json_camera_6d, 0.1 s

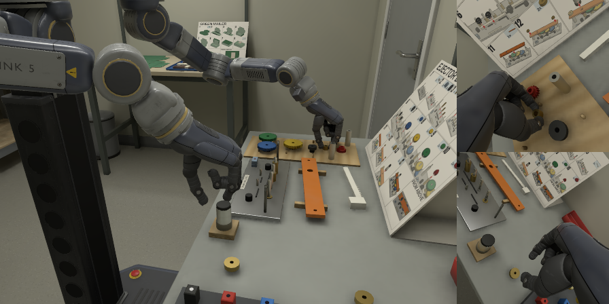R -21 69 546, 2 91 42, 96 -14 24, 12, tips 15 28 124, 15 67 126, 6 43 74, -10 41 66, -21 39 59. L 288 -21 1002, 2 91 41, -97 -8 22, 2, tips 15 -34 124, 16 -59 125, 6 -43 72, -10 -40 63, -21 -39 57. Base. Camera 426, -2 -91 -42
{"right": {"position": [-0.021, 0.069, 0.546], "rotation": [-0.278, -0.399, 0.874, 0.960, -0.135, 0.243], "gripper": 0.012, "thumb": [0.015, 0.028, 0.124], "index": [0.015, 0.067, 0.126], "middle": [0.006, 0.043, 0.074], "ring": [-0.010, 0.041, 0.066], "little": [-0.021, 0.039, 0.059]}, "left": {"position": [0.288, -0.021, 1.002], "rotation": [-0.237, 0.404, -0.884, -0.971, -0.080, 0.223], "gripper": 0.002, "thumb": [0.015, -0.034, 0.124], "index": [0.016, -0.059, 0.125], "middle": [0.006, -0.043, 0.072], "ring": [-0.010, -0.040, 0.063], "little": [-0.021, -0.039, 0.057]}, "base": [0.000, 0.000, 0.000]}

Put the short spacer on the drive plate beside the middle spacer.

{"right": {"position": [-0.021, 0.069, 0.546], "rotation": [-0.278, -0.400, 0.874, 0.960, -0.135, 0.243], "gripper": 0.013, "thumb": [0.015, 0.028, 0.124], "index": [0.015, 0.067, 0.125], "middle": [0.006, 0.043, 0.074], "ring": [-0.010, 0.041, 0.065], "little": [-0.021, 0.039, 0.059]}, "left": {"position": [0.288, -0.021, 1.002], "rotation": [-0.237, 0.404, -0.884, -0.971, -0.080, 0.224], "gripper": 0.000, "thumb": [0.017, -0.043, 0.122], "index": [0.017, -0.050, 0.122], "middle": [0.006, -0.043, 0.069], "ring": [-0.010, -0.040, 0.061], "little": [-0.020, -0.039, 0.054]}, "base": [0.000, 0.000, 0.000]}
